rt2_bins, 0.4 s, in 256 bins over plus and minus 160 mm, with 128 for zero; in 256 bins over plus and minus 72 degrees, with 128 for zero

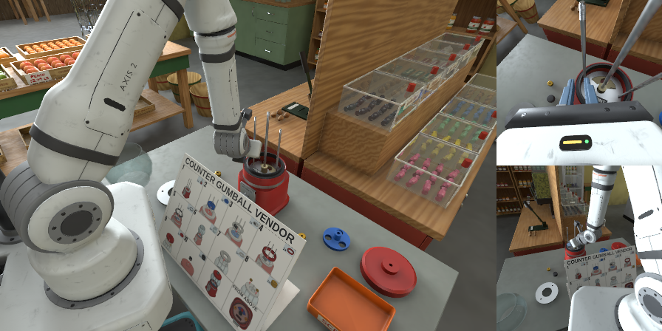R 490 272 221, 48 58 -66, 77 -64 -1, 18. Base. Camera 191 -361 722, 34 70 -63, 91 -42 2

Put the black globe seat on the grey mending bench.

0 133 135 105 128 128 128 214 128 128 128
